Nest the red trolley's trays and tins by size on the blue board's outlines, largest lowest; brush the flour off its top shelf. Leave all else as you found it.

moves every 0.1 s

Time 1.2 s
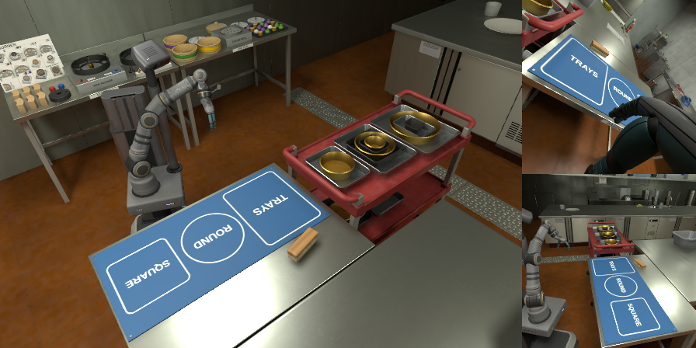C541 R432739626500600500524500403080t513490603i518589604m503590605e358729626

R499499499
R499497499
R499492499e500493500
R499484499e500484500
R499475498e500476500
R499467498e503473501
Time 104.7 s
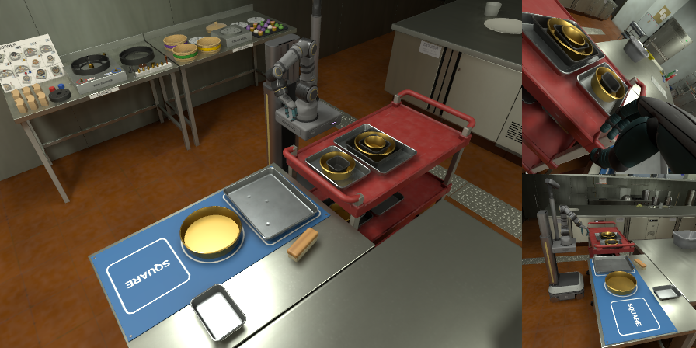C541 R525740633500600500559500419024t512521605i518557605m503557605e551690716

hold
R500502499
R500505499e500505500
R500509499e500509500
R501514499e500515500
R501518499e500520500
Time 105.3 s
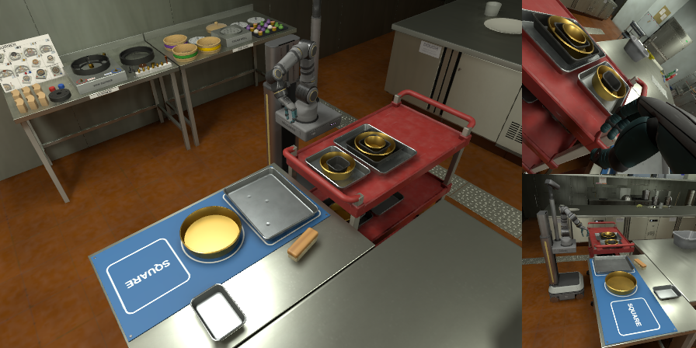C541 R525743632500600500559500419024t512521605i518557605m503557605e551692716

R501523500e500524500
R500528500e500527500
R500532500e500529500
R500535499e500530500
R500535499e500530500
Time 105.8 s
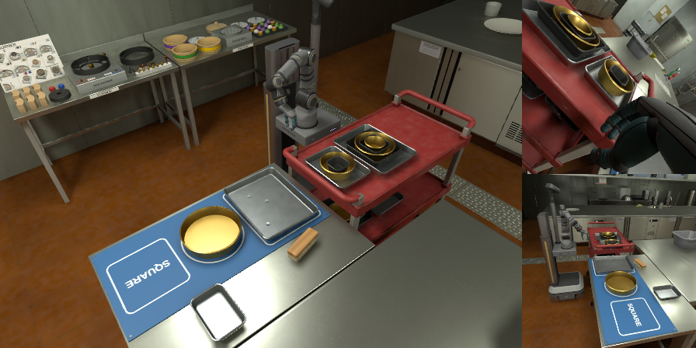C541 R525754632500600500559500419024t512521605i518557605m503557605e551702716

R500532499e500530500
R500531499e500530500
R501530499e500530500
R501529499e500530500
R501530499e500530500
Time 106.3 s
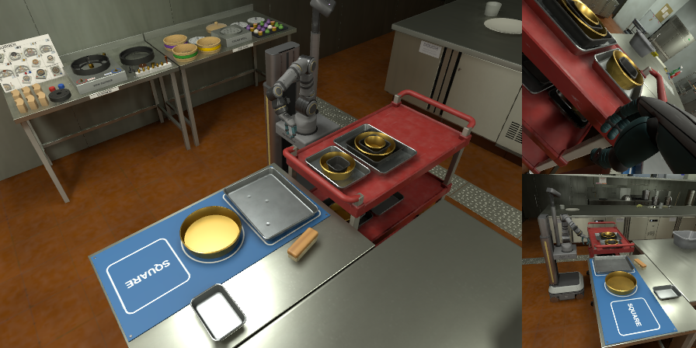C541 R525765632500600500559500419024t512521605i518557605m503557605e551713716

R500530500e500530500
R500530500e500530500
R500529500e500530500
R500530499e500530500
R500530499e500530500
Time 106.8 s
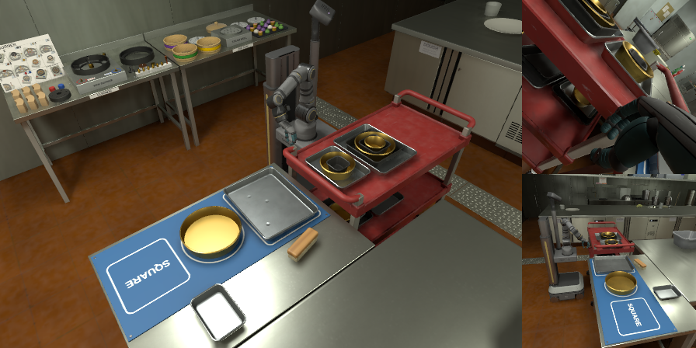C541 R525777632500600500559500419024t512521605i518557605m503557605e551724716

R500530499e500530500
R500529500e500530500
R501528500e500530500
R501530500e500530500
R501530499e500530500
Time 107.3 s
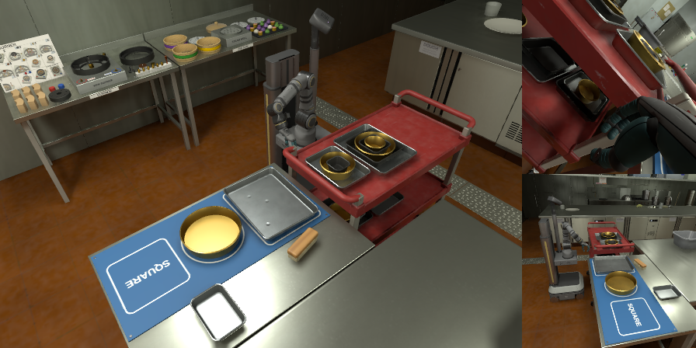C541 R525788632500600500559500419024t512521605i518557605m503557605e551735716

R500530499e500530500
R500529499e500530500
R500530499e500530500
R500530500e500530500
R500530500e500530500
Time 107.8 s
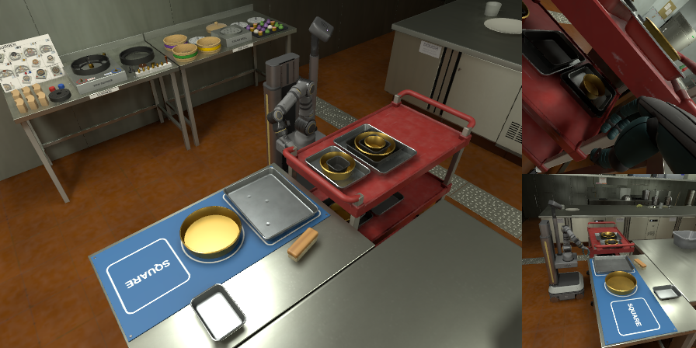C541 R525799632500600500559500419024t512521605i518557605m503557605e551746716

R500530500e500530500
R500529499e500530500
R500530499e500530500
R500530499e500530500
R501530500e500530500
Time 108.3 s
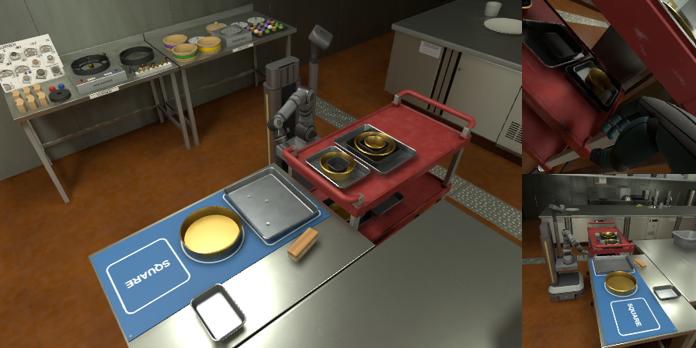C541 R525810632500600500559500419024t512521605i518557605m503557605e551757716

R501529500e500530500
R501530500e500530500
R500530499e500530500
R500530499e500530500
R500529499e500530500
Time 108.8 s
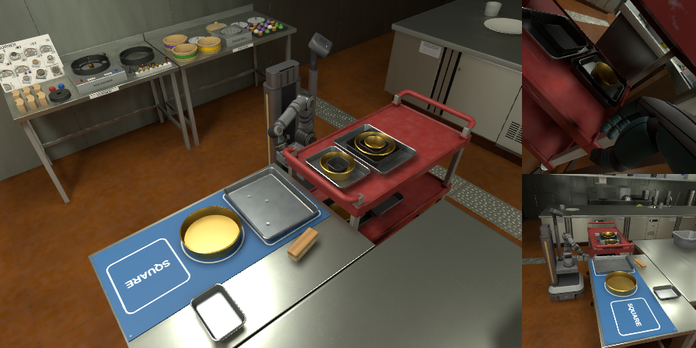C541 R525821632500600500559500419024t512521605i518557605m503557605e551769716

R500529500e500530500
R500530500e500530500
R500529500e500530500
R500526499e500530500
R500521499e500528500
